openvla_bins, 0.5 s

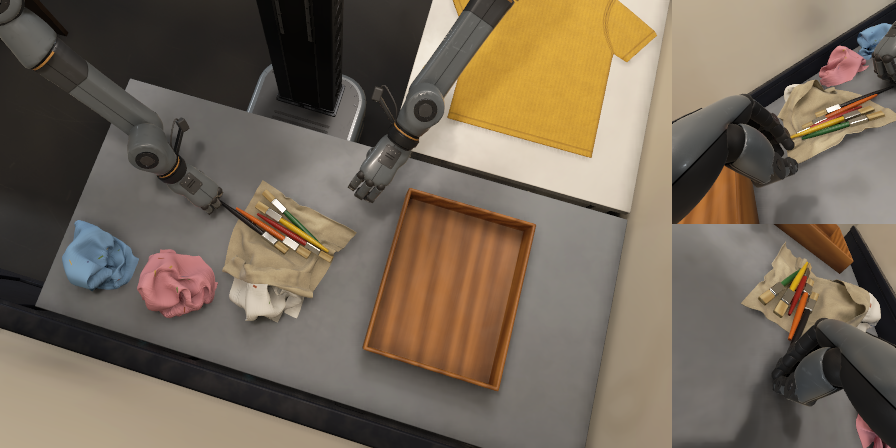R -299 -72 1186, -7 15 99, 79 61 -3, 0, tips 17 40 123, 24 52 124, 6 51 124, -13 52 121. L 51 -91 1078, -30 32 90, 44 -79 43, 10, tips 17 -34 124, 25 -60 124, 6 -60 125, -14 -61 121. Base. Camera 1165, 0 -20 -98

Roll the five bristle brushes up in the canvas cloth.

132 130 128 128 128 128 0 128 128 128 128 128 128 128 128 128 128 128 128 128 128 128 128 128 128 27 128 128 128 128 128 128 128 128 128 128 128 128 128 128 128
